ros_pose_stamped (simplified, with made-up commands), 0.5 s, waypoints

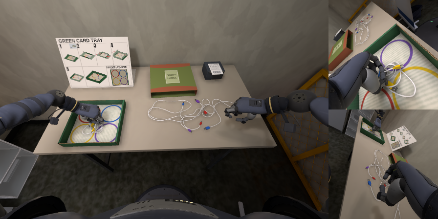R 435 -299 959, 7 16 -98, 39 90 18, 8, tips 17 30 106, 18 64 108, 6 43 74, -10 40 66, -21 39 60. L 493 364 823, 0 0 -100, -3 100 0, 0, tips 18 -41 107, 19 -54 108, 6 -44 65, -10 -42 58, -21 -41 52. Base. Head 0 54. Camera 123 0 1464, 58 0 -81, 0 -100 0
right_pose: {position: {x: 0.4348, y: -0.2988, z: 0.9588}, orientation: {x: 0.202, y: 0.975, z: 0.087, w: 0.019}}
right_gripper: {position: 0.0082}
right_thumb: {thumb_x: 0.0174, thumb_y: 0.0304, thumb_z: 0.1059}
right_index: {index_x: 0.0179, index_y: 0.0636, index_z: 0.1075}
right_middle: {middle_x: 0.0062, middle_y: 0.0435, middle_z: 0.0742}
right_ring: {ring_x: -0.0097, ring_y: 0.0400, ring_z: 0.0659}
right_little: {little_x: -0.0215, little_y: 0.0391, little_z: 0.0595}
left_pose: {position: {x: 0.4930, y: 0.3638, z: 0.8229}, orientation: {x: -0.016, y: 1.000, z: 0.000, w: 0.001}}
left_gripper: {position: 0.0000}
left_thumb: {thumb_x: 0.0182, thumb_y: -0.0409, thumb_z: 0.1068}
left_index: {index_x: 0.0193, index_y: -0.0538, index_z: 0.1082}
left_middle: {middle_x: 0.0063, middle_y: -0.0443, middle_z: 0.0648}
left_ring: {ring_x: -0.0104, ring_y: -0.0417, ring_z: 0.0576}
left_little: {little_x: -0.0215, little_y: -0.0409, little_z: 0.0523}
base: {forward: 0.0000, left: 0.0000, turn_left: 0.000}
head: {pan: 0.000, tilt: 0.948}

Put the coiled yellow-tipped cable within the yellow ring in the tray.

right_pose: {position: {x: 0.4346, y: -0.2987, z: 0.9590}, orientation: {x: 0.201, y: 0.975, z: 0.087, w: 0.019}}
right_gripper: {position: 0.0080}
right_thumb: {thumb_x: 0.0177, thumb_y: 0.0307, thumb_z: 0.1067}
right_index: {index_x: 0.0179, index_y: 0.0636, index_z: 0.1072}
right_middle: {middle_x: 0.0061, middle_y: 0.0431, middle_z: 0.0738}
right_ring: {ring_x: -0.0097, ring_y: 0.0408, ring_z: 0.0654}
right_little: {little_x: -0.0212, little_y: 0.0397, little_z: 0.0597}
left_pose: {position: {x: 0.4926, y: 0.3644, z: 0.8230}, orientation: {x: -0.017, y: 1.000, z: 0.000, w: 0.001}}
left_gripper: {position: 0.0110}
left_thumb: {thumb_x: 0.0177, thumb_y: -0.0285, thumb_z: 0.1065}
left_index: {index_x: 0.0176, index_y: -0.0654, index_z: 0.1077}
left_middle: {middle_x: 0.0063, middle_y: -0.0443, middle_z: 0.0710}
left_ring: {ring_x: -0.0103, ring_y: -0.0405, ring_z: 0.0632}
left_little: {little_x: -0.0207, little_y: -0.0392, little_z: 0.0593}
